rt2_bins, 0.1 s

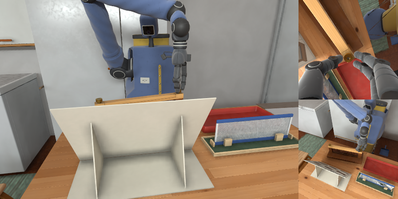R 567 123 1044, 0 0 -100, -95 32 0, 31, tips 0 -27 177, 15 26 178, -15 26 178. Base. Camera 1411 -6 1283, -94 -1 -33, -1 100 -2

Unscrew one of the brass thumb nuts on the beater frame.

0 128 128 128 128 128 96 204 128 128 128 128 128 128 128 128 128 128 128 128
